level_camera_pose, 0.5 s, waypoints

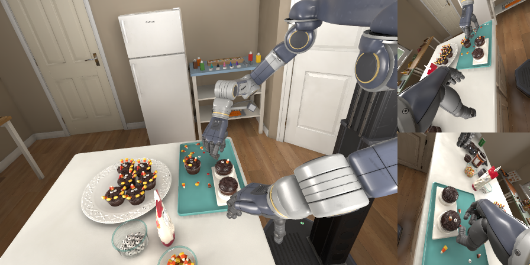R 28 487 636, -2 100 5, -45 3 -89, 9, tips 18 29 106, 18 64 108, 6 43 74, -10 40 66, -22 39 59. L 92 427 307, 1 100 1, 62 0 -79, 83, tips 15 2 124, 21 -96 125, 4 -96 126, -13 -96 121, -27 -95 107. Base. Camera 575, -5 52 86, 100 10 0
R507622409498600505455503411009t500500500i500500500m500500500r500500500l500500500 L523607327501600501562500421083t500500500i500500500m500500500r500500500l500500500 B500500500

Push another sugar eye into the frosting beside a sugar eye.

R498623420495599515408502460009 L523607327501600501562500421082t500499500i500499500m500500499l499498500
